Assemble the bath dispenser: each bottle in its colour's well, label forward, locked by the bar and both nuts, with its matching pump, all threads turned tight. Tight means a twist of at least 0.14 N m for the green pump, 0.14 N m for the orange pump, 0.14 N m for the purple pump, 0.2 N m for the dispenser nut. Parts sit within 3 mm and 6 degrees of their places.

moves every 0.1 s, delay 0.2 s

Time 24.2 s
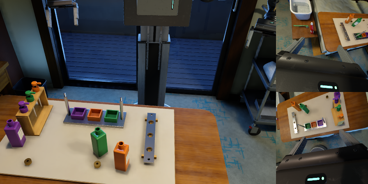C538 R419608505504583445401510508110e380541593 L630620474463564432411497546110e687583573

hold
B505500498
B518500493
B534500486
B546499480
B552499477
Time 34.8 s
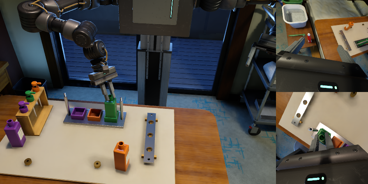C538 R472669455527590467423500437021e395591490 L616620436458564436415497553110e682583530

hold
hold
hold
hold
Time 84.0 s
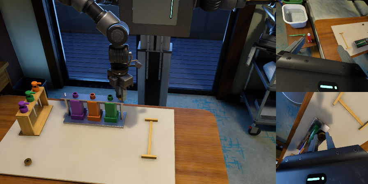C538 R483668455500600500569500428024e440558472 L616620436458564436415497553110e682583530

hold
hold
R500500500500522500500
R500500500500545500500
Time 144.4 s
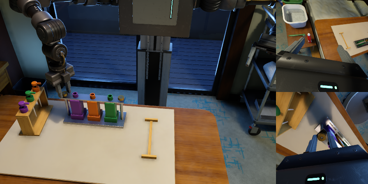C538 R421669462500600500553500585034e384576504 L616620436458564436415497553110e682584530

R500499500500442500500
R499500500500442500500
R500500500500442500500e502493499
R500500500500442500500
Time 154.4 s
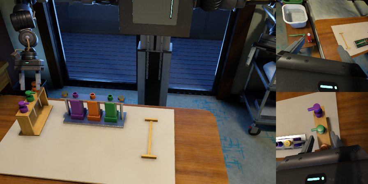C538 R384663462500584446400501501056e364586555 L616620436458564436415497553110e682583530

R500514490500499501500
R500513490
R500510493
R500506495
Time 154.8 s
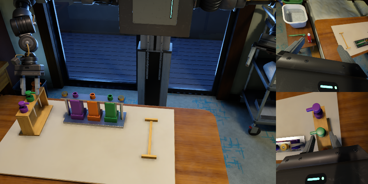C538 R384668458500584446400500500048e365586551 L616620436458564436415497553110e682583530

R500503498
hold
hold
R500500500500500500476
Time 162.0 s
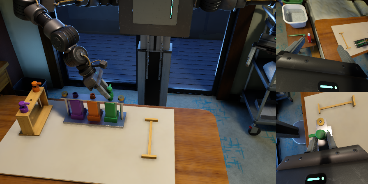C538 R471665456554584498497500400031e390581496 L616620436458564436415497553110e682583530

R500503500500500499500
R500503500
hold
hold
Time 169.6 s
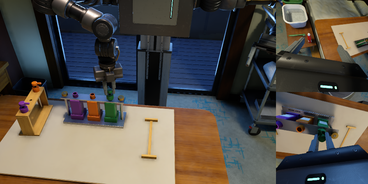C538 R471663456499600500598501520036e420569476 L616620436458564436415497553110e682583530

R500500500499496500528
R500500500500478500500
R499500500500458500500
R499500500500446500500e503490501
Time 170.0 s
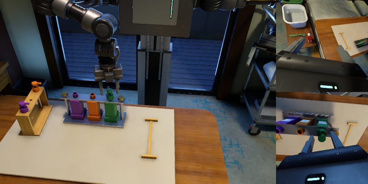C538 R471663456499600500598501522061e420569476 L616620436458564436415497553110e682583530

R500500500500443500500
R500499500500442501500
R500499501500442501500
R500500501500443500500
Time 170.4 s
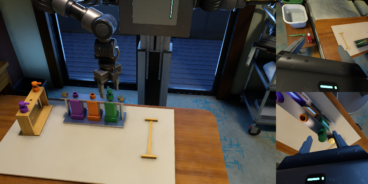C538 R471662456499600500551501586068e421566476 L616620436458564436415497553110e682583530

R500500500501442500500e505492500
R499500500501443500500
R500499500500442501500
R500500500500443500500e504492501
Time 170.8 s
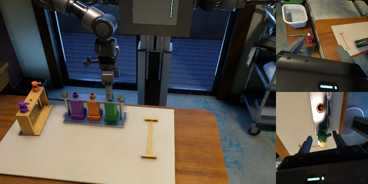C538 R471662456499600500484500599068e422564477 L616620436458564436415497553110e682583530

R500500500500442500500
R500500500500442500500
R500499500500442500500
R500500500500442500500e505491501
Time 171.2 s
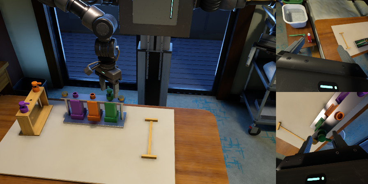C538 R471662456499600499414500551068e424560477 L616620436458564436415497553110e682583530

R500500500500442500482
R500499500500443501500
R500499500500446501500
R500500500500465500500
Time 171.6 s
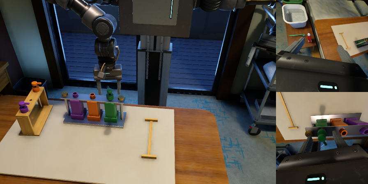C538 R471662456500600499401500484068e425558477 L616620436458564436415497553110e682584530

R500500500500485500500
hold
R499500500500500500466
hold
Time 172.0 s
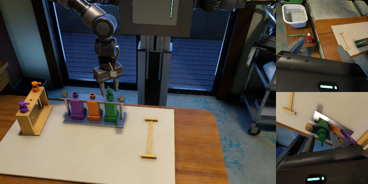C538 R471662456499600499416499445050e426557477 L616620436458564436415497553110e682584530

R500500501
hold
hold
R500500500500500500492
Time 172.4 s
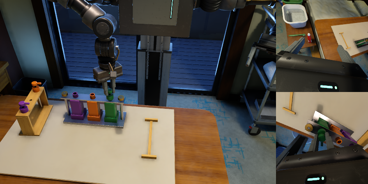C538 R471662456500600499416499445022e426557477 L616620436458564436415497553110e682584530

hold
hold
R500500500500522499500e499500500
R500500500500544499500
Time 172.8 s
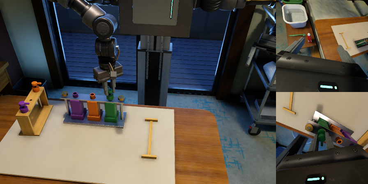C538 R471662456499600499416499445022e426557477 L616620436458564436415497553110e682584530

R500500500500556499500
R500500500500557499500
R500500500500557499500e495507500
R500500500499558499500
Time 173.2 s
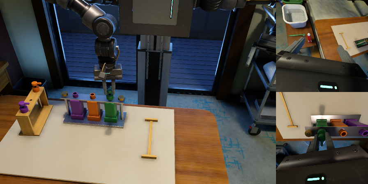C538 R471662456499600499400499498022e425558477 L616620436458564436415497553110e682583530

R500500500499557499500
R501500500499557499500
R501500499499557499500e495506500
R501500499499558499500
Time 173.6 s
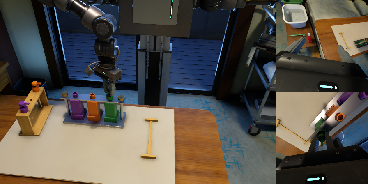C538 R471662456499600499435500576022e423562477 L616620436458564436415497553110e682583530

R500500499499557499500
R500500500499557499500e496508500
R500500500499557499500
R500500499499557499500
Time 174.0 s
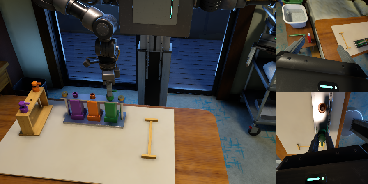C538 R471663456499600500508501600022e421565476 L616620436458564436415497553110e682583530

R500500499499558500500e496505500
R499500500499558500500
R500500500499557500500
R500500500499554500518e499506499
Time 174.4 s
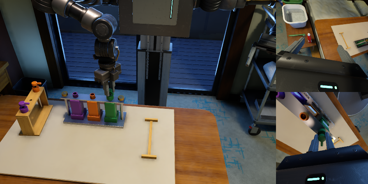C538 R471663456500600499576501565022e420567476 L616620436458564436415497553110e682583530

R500500500499536500500
R499500500500516500500
R499500500500503500500
hold
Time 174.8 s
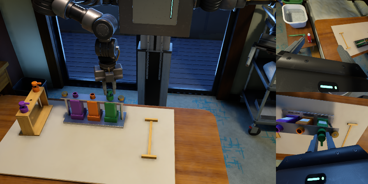C538 R471663456499600499598501519040e420569476 L616620436458564436415497553110e682583530

hold
R500500501500496500528
R500500501500477500500
R500500500500457500500e501494501
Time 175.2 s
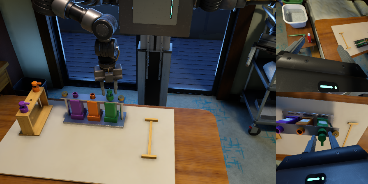C538 R471663456499600499598501520047e420569476 L616620436458564436415497553110e682583530

R500500500500444501500
R500499500500441501500
R500500500500440501500e504493500
R500500500500440500500
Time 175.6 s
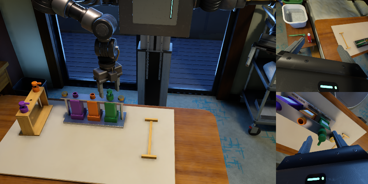C538 R471663456499600499564501577068e420567476 L616620436458564436415497553110e682583530

R500500500500441500500
R500500501501440501500e505491500
R500499500500440501500
R500499500500441501500
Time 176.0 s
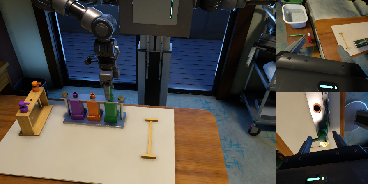C538 R471663456500600499487501599068e421564477 L616620436458564436415497553110e682583530

R500500500500441501500e503491501
R500500500500440501500
R500500500500440500500
R500500500501440500500e504492501
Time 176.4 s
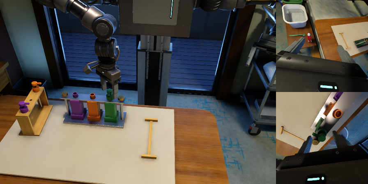C538 R471663456500600499420500560068e423561477 L616620436458564436415497553110e682583530

R499500500500441501500
R500499500500440501500
R500499501500440501500
R500500500500441500500
